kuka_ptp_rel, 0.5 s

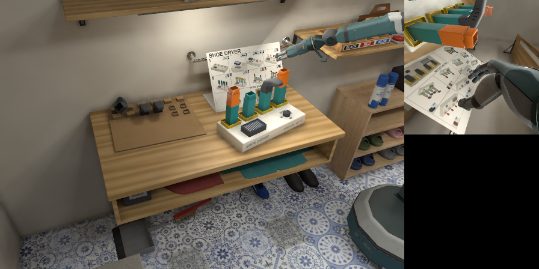R joints 44 49 65 5 -64, 621 -582 1058, 3 -78 -62, 100 3 1, 56, tips 15 11 125, 24 82 125, 7 83 125. Torso joints 628. Base. Camera 1553 670 1751, -29 -73 -62, -93 36 1

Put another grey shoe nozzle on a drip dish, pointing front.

GRIP(56.9)
SET_base({forward 83.1, left 0.0, turn_left 0.07})
